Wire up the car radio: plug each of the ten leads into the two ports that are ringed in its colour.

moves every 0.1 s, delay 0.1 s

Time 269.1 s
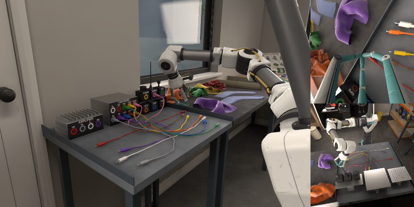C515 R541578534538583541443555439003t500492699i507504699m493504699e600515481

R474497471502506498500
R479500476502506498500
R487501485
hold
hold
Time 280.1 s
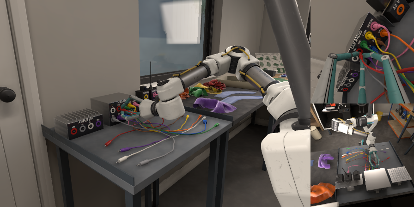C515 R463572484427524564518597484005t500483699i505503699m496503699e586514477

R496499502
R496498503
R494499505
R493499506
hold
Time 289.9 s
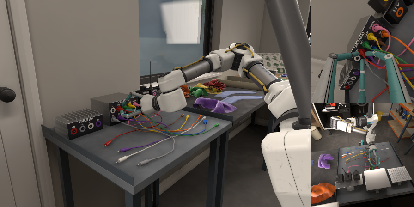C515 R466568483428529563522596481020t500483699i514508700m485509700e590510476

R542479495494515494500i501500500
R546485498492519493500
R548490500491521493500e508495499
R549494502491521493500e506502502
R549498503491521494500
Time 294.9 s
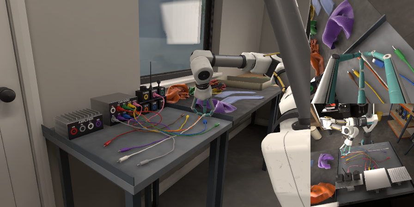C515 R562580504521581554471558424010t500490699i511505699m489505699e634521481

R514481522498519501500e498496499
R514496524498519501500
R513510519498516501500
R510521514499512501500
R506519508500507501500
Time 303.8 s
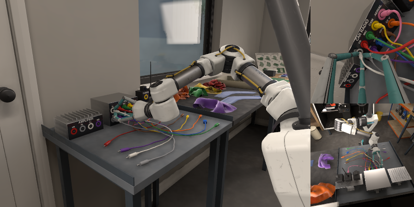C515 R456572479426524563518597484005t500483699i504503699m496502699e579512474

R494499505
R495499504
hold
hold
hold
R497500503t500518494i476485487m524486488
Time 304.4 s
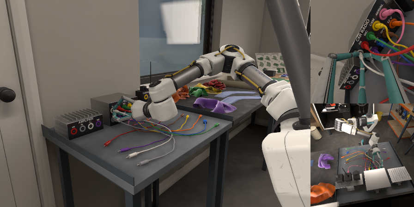C515 R455572480426524563518597485005t500484698i504503699m496503699e578512473

R495500504t500521492i472483484m527484485
R494500506
R493500506t500520493
hold
R496500504m528484485
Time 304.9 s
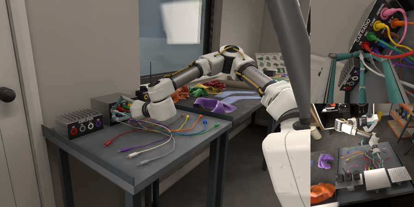C515 R454572481426524563518597485004t500485697i504504699m496503699e578513474

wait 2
R499499501m527483485
R501499499
R502499498
R503499497
hold
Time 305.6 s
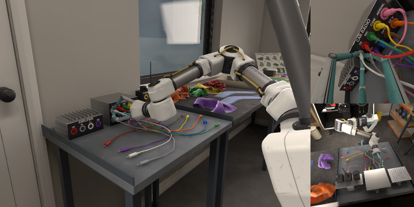C515 R454572481426524563518597485004t500485697i504504699m496503699e578513474

hold
hold
Rt500510497i486491493m515492493
Rt500499500i500500501m501500500
Ri501500500m499500500
Rt500499500i501501500m499501500
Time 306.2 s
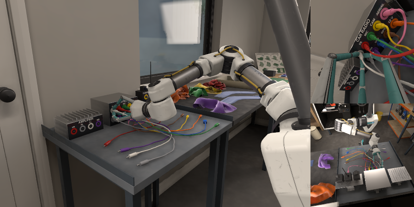C515 R454572481426524563518597485006t500483698i504504700m495503699e578513474

Rt500499500i501501499m499501499
Ri501501499m499501499
Rt500499500
hold
R500496498
R500493498t500499500i505502500m495502500
R500491498t500499501i508503501m493504501e500495498
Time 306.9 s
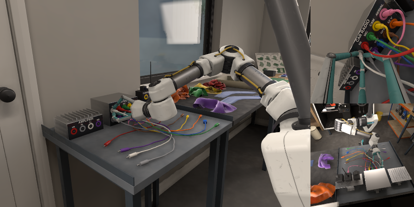C515 R455572480426524563518597484011t500481698i507505699m493505699e578513474

Rt500501501e499497499
R500496498t500502501
Rt500503500
Rt500502500m499500500
hold
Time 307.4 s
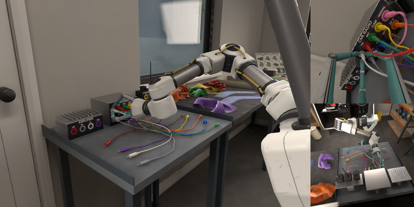C515 R455570480426524563518597484021t500482699i514508700m486508699e579511473

hold
hold
R510489497
R521479495500502499500
R533474495497507497500e522482498
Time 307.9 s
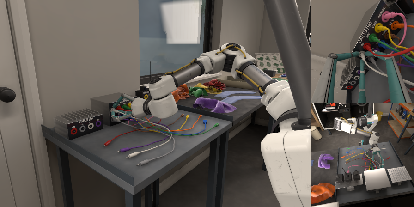C515 R456569480426524563519597484020t500483699i514509700m486508699e579511473

R541476498495514495500e516480494
R547481501493518494500i505495500e513482493
R548487503492520493500e511485494
R548493506491520493500i501500500e510489495
R547495507491520493500
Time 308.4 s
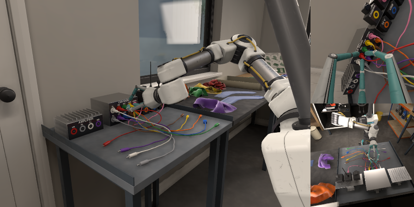C515 R478562482445537575521593470021t500483699i515508700m485508700e588502471

R548497508491520494500i499501500
R547499509491520494500
R547501510490521495500
R547502510490521496500e513501504
R546503510490520497500e515502505
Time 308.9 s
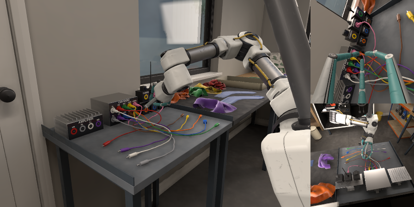C515 R498563486470550581517587453021t500483699i515509700m485508700e593500471

R546504511490520497500e516504506
R546506512489520498500e520508509
R546507513489520498500
R547508513489520499500
R547508513490520499500
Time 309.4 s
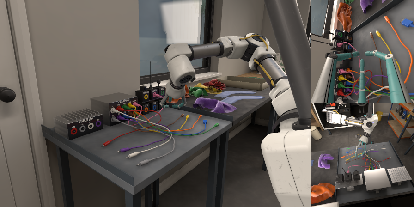C515 R522567492498565576501576435021t500483699i515509700m485508700e603503474

R547509513490520500500
R546511514489520501500e528516510
R545512514489520502500
R545513514490520502500
R541514513491518502500
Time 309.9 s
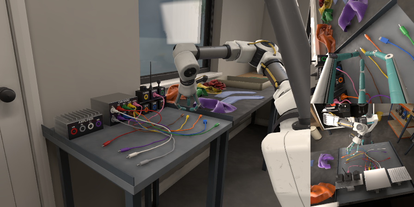C515 R542572497515575564481566427021t500483699i515509700m485508700e613508478

R536514511493516502500
R523509506495510502500
hold
R503499499
hold
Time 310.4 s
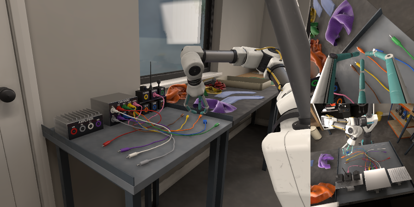C515 R554577500523581554467558426021t500483699i515509700m485508700e624515481

hold
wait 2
R505501511500501500500
R509505522
R512510527500502500500e515512503
R511514523500502500500e512512503
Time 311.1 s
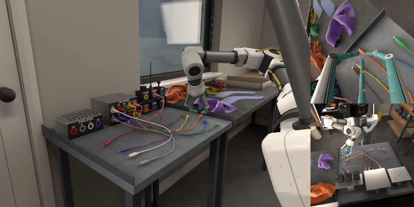C515 R556578505524581553466558426021t500483699i515509700m485508700e626516481

R507514514e506508502
R503514506
R501512501
R500510498
R500508498
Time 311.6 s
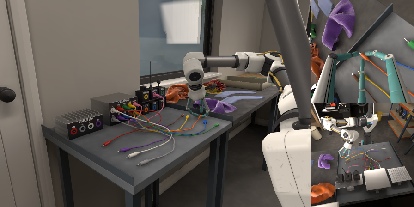C515 R558585510525581553465558427021t500483699i515509700m485508700e629519482

R500506498
hold
Rm500503501
Rt500502500i498502501m502502501
Rt500504501i496501501m504501501
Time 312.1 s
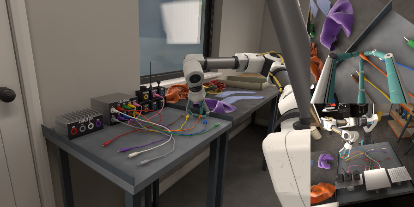C515 R558586510525581553465559427018t500484699i514505699m486505699e628520482

Ri496501501m504501501
Rt500501500i496501501m504501501
Rt500502499i499503500m501503500
Rt500505498i496501499m504501499
hold
hold
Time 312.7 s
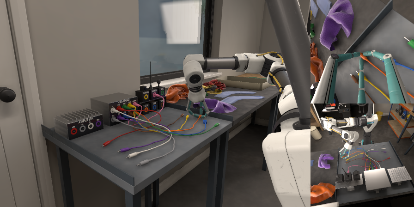C515 R558586510525581553465559427011t500487699i511503699m489503699e628520482

R501481501499503500500t500503500m503501500
R503463504499506500500
R507456514498511501500
R512468521497514502500
R514493523497514502500t500501499
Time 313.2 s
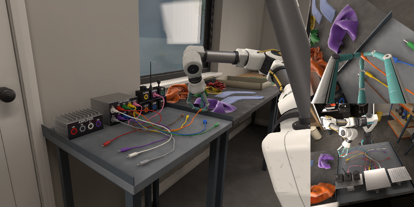C515 R560576513528582549459557429010t500489699i511505699m489505699e628518481

R511514518498511501500e502508503
R507516509
R503509503500503500500
hold
hold
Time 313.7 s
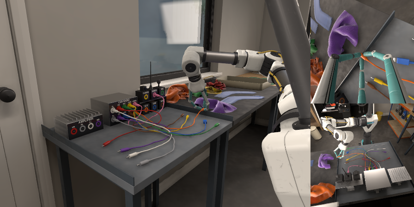C515 R564579519533584543449554433010t500489698i511505699m489505699e629519482

hold
R498503496507500496500i499500499m502500499
R496506494513500491500i499500500m500500501
R494509492517500487500t500499500i501501500m499501500
R495511492518500486500t500499500i501502500m498501500
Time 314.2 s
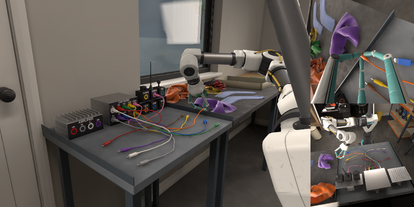C515 R563580518538578550452563439012t500488699i511505699m488505700e626518482

R496511493518499486500t500499500i502502500m498502500e462494500
R497510494517499486500t500501499i502501500m498501500e462492498
R498507496512500490500t500503499e472494498
Rt500505498e484498499
R501501499t500507498
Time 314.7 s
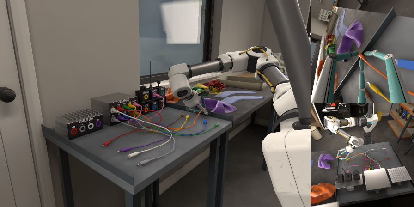C515 R563582517551555566467584457020t500481699i514507699m486506699e610514481

Rt500501500i498500501m503500500
Rt500499500i496499500m505499500
hold
Ri495498500m504498500
Rt500499500i496498500m504498500
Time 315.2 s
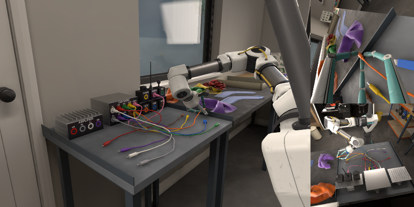C515 R563582517551554566467584457015t500479699i510506699m491505699e610514481

Ri496498500m504498500
Ri496497500m504497500
Ri496498500m504497500
Ri499500500m501500500
Rt500505499i495497497m506497497
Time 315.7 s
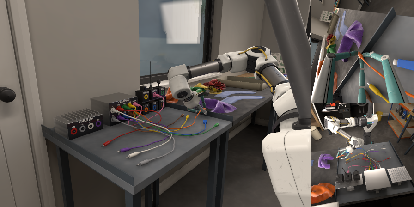C515 R563582517551555566467584457010t500478699i505503700m495502700e610514481

Rt500507498i492495496m509495496
R500499499502500499500t500507498
R499498498503500498500t500507498i492496497e490497498
R499495498504500497500e488491495
R499492497505500497500e488489494
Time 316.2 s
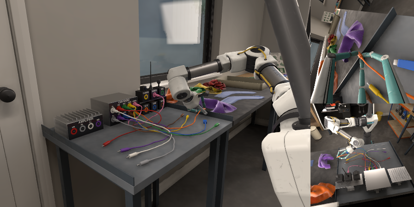C515 R563582517552552568468586459007t500480699i505502699m496502699e608512480

R500492498
hold
R500498499500500499500
hold
hold
